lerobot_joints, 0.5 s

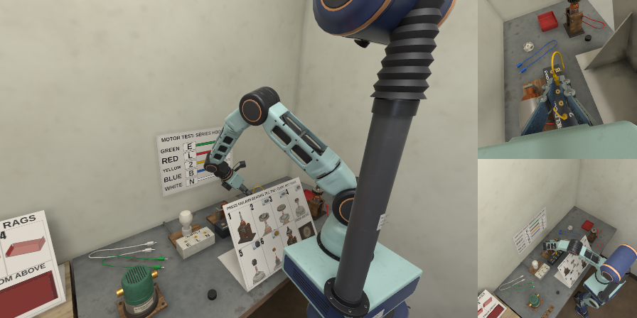R joints -39 45 -19 98 -32 59 128, 518 33 161, 7 -68 -73, -99 -13 3, 11. Torso joints 405. Base. Camera -271 501 671, 84 -43 -34, -45 -89 2
{"j1.pos": -39.4, "j2.pos": 45.2, "j3.pos": -18.8, "j4.pos": 97.5, "j5.pos": -32.3, "j6.pos": 58.5, "j7.pos": 127.8, "grip.pos": 8, "t1.pos": 405.0, "forward.pos": 0.0, "left.pos": 0.0, "turn_left.pos": 0.0}

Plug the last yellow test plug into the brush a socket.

{"j1.pos": -40.8, "j2.pos": 58.5, "j3.pos": -22.0, "j4.pos": 92.5, "j5.pos": -38.7, "j6.pos": 58.3, "j7.pos": 137.1, "grip.pos": 0, "t1.pos": 405.7, "forward.pos": -0.1, "left.pos": -0.2, "turn_left.pos": 0.0}
